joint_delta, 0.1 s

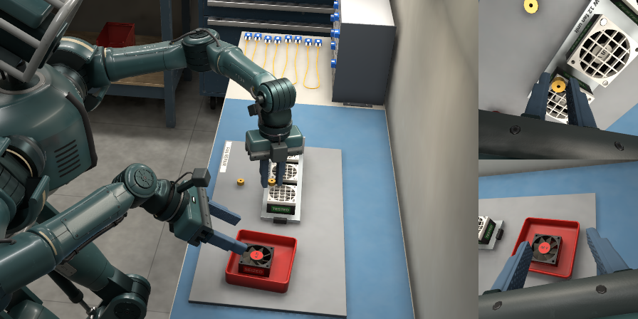R joints 128 68 -117 134 -123 55 65, 483 -214 135, 80 20 -57, 24 -97 0, 68. L joints 100 13 -91 69 -81 95 166, 535 43 67, 0 0 -100, 94 34 0, 22. Torso joints 297. Base. Camera 563 -1094 917, -7 81 -58, 99 10 2

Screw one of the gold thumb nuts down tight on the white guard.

L500500500500501500508500 B500500500
